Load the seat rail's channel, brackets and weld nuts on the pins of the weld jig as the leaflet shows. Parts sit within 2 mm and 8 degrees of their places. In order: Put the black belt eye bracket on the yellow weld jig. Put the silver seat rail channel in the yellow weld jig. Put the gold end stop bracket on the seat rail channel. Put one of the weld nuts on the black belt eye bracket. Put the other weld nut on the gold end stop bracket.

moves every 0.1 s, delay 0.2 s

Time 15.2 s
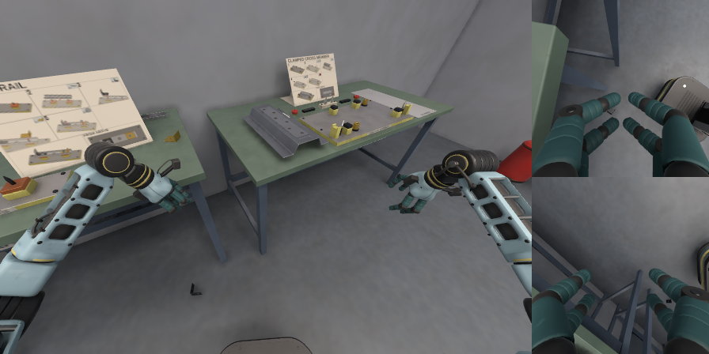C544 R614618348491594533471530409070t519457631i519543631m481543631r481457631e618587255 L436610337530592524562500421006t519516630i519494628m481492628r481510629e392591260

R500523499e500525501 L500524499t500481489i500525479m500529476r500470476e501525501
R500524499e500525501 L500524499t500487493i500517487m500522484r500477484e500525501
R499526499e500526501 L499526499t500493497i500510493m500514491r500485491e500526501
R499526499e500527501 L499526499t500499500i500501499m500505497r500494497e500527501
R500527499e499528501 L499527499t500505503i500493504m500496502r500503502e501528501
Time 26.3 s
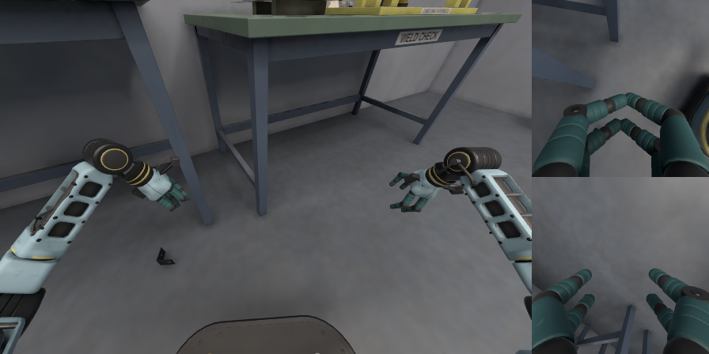C544 R614617348492594533471530409070t519457631i519543631m481543631r481457631e618587256 L436608337530592524562500421000t519512629i519501624m481495626r481507626e392591261

L477528498494489506500t500512504i500476506m500480505r500518505
L470538498493485508500t500508502i500482504m500485504r500514504
L466544498492482509500t500502500i500492502m500493501r500506501
L466548497492481510500m500499500r500501500
L467549497492481510500t500498500i500501501m500502500r500499500
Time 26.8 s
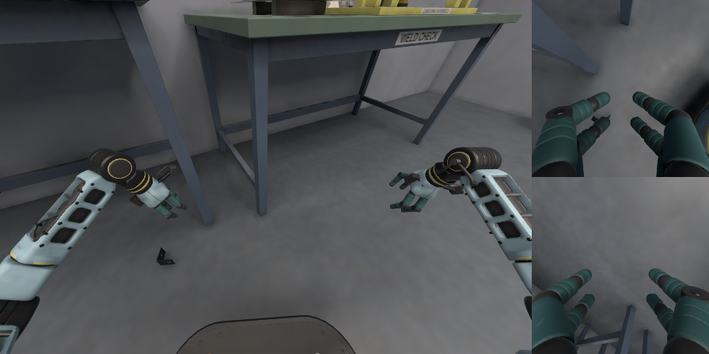C544 R614617348491594533471530409070t519457631i519543631m481543631r481457631e618587256 L427619337521596520572499431028t519523632i519479630m481478631r481522631e391591258

L468549497493481511500t500498500i500502501r500498501
L469549497494480511500t500498500m500502500r500498500
L471550497495480512500i500502500m500502500r500498500
L473550498496480512500t500499500r500498500
L475550498496480512500t500499500m500502500
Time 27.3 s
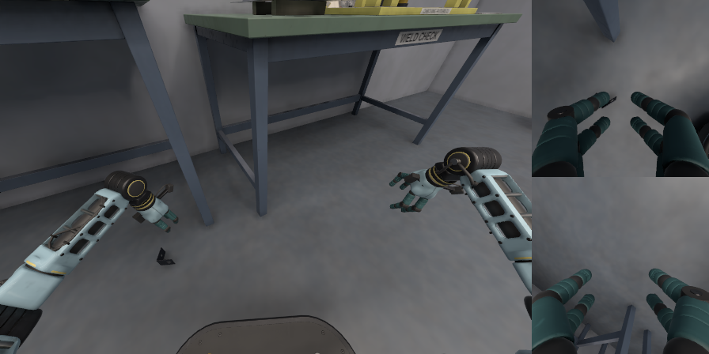C544 R614617348492594533471530409070t519457631i519543631m481543631r481457631e618587256 L412641336502599512589504454025t519520631i519479631m481479631r481521631e391594256

L477549498497480513500t500499500i500501500
L478549498498480513500i500501500r500499500
L480549498499481514500t500499500
L481549498500481514500i500501500m500501500r500499500
L484547499501482514500r500499500
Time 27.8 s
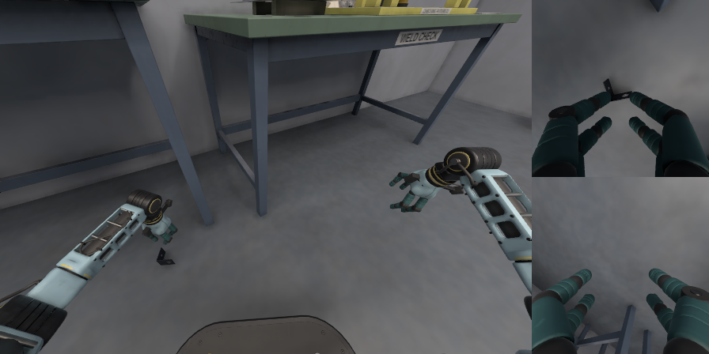C544 R614617348492594533471530409070t519457631i519543631m481543631r481457631e618587256 L401662335482598504597519482022t519519631i519481631m481481631r481519631e397600258

L487543499501484512500
L491533500502488510500
L494522500502492507500
L497511500
L499504500501498502500
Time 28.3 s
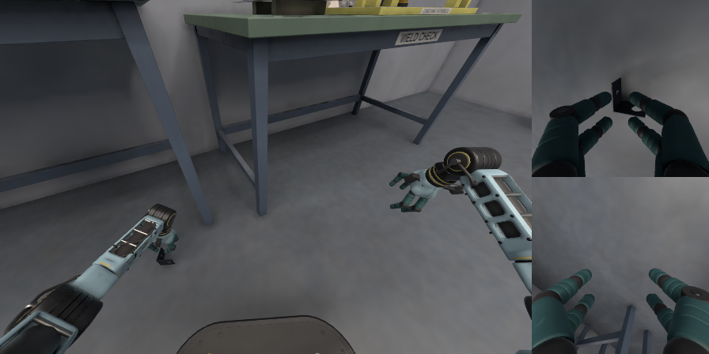C544 R614617348492594533471530409070t519457631i519543631m481543631r481457631e618587256 L394681334465594497593535505021t519518631i519482631m481482631r481518631e407605263

hold
hold
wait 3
L501500501
hold
hold
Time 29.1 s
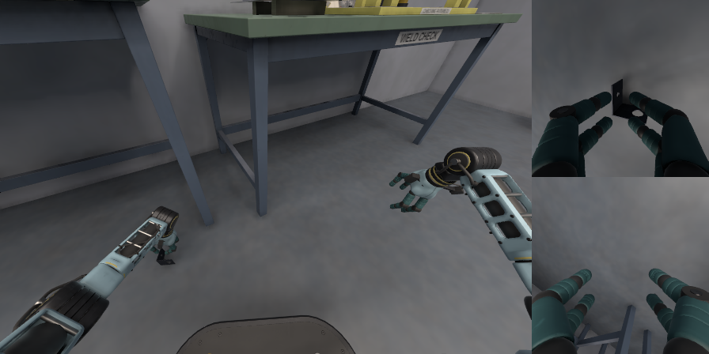C544 R614617348492594533471530409070t519457631i519543631m481543631r481457631e618587256 L394683334462593497592538508021t519518631i519482631m481482631r481518631e409605264

hold
L501504499
L501511499
L502520498
L502525498500500499500
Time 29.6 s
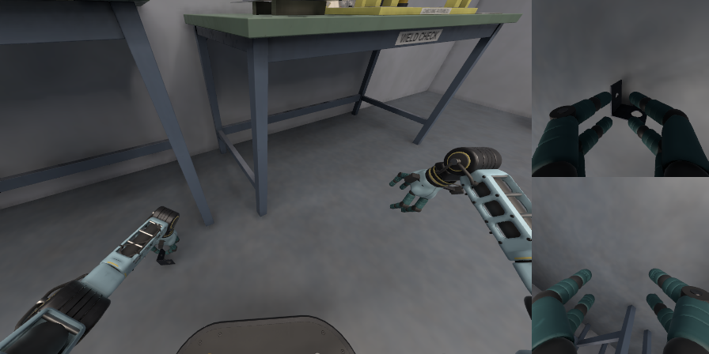C544 R614617348491594533471530409070t519457631i519543631m481543631r481457631e618587256 L394684334462593497592538508021t519518631i519482631m481482631r481518631e409605265

L500523498
L496518499
L492510499
L490504499
L487500499
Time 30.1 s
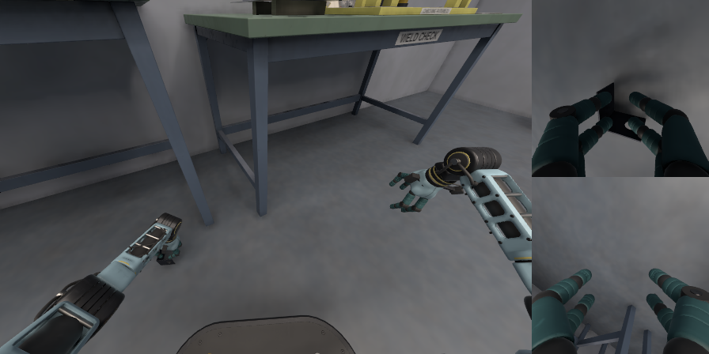C544 R614617348492594533471530409070t519457631i519543631m481543631r481457631e618587256 L394693334463593496593537508021t519518631i519482631m481482631r481518631e415606267

L486500499
L486501498
L487502498
L488503498
L488504499
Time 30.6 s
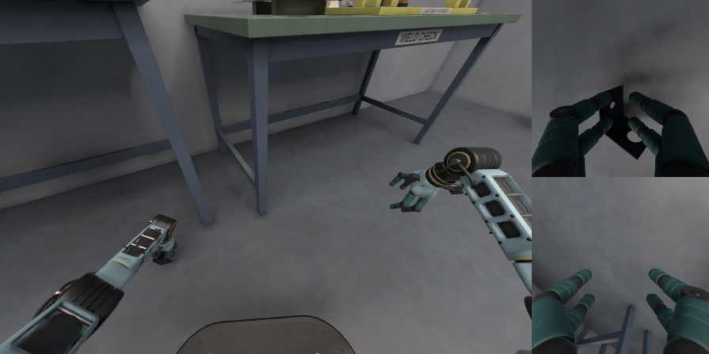C544 R614617348492594533471530409070t519457631i519543631m481543631r481457631e618587256 L388694333463593497593537508021t519518631i519482631m481482631r481518631e414605268

L490504499
L493502500
L496493500
L498483500
L499473498498504500500e476497484
